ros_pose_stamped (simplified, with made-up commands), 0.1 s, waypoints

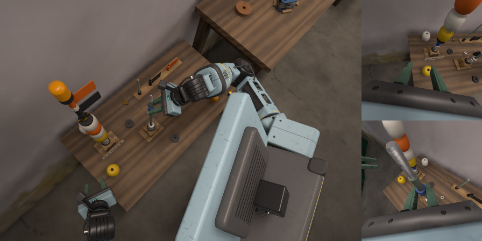R 561 -141 921, 57 42 -71, 59 -81 0, 21. L 599 196 825, 58 -39 -71, -56 -83 0, 45. Base. Camera 406 117 1698, 4 -33 -94, -87 -48 13
right_pose: {position: {x: 0.5612, y: -0.1408, z: 0.9214}, orientation: {x: -0.878, y: -0.288, z: -0.364, w: 0.117}}
right_gripper: {position: 0.0209}
left_pose: {position: {x: 0.5995, y: 0.1965, z: 0.8250}, orientation: {x: 0.886, y: -0.269, z: 0.362, w: 0.111}}
left_gripper: {position: 0.0453}
base: {forward: 0.0000, left: 0.0000, turn_left: 0.000}

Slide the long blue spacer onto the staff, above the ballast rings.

right_pose: {position: {x: 0.5613, y: -0.1417, z: 0.7966}, orientation: {x: -0.879, y: -0.286, z: -0.363, w: 0.117}}
right_gripper: {position: 0.0176}
left_pose: {position: {x: 0.5995, y: 0.1964, z: 0.8242}, orientation: {x: 0.888, y: -0.263, z: 0.362, w: 0.110}}
base: {forward: -0.0004, left: 0.0002, turn_left: 0.000}
